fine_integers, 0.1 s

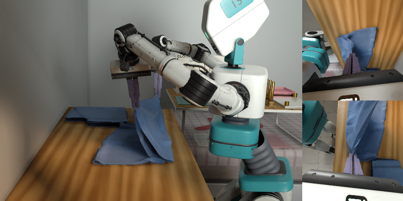R 405 -106 940, -9 33 -94, 97 23 -1, 4. L 374 318 998, -2 -39 -92, 95 27 -14, 2. Base. Camera -8 1511 1288, 26 -94 -22, -96 -27 4
40511,-10561,94006,-17698,-22271,-2958,430,37395,31769,99824,17025,23259,-4930,221,0,0,0

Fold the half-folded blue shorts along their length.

42366,-9842,93304,-17630,-22012,-2476,0,39507,32632,98320,16932,23473,-5211,552,0,0,1
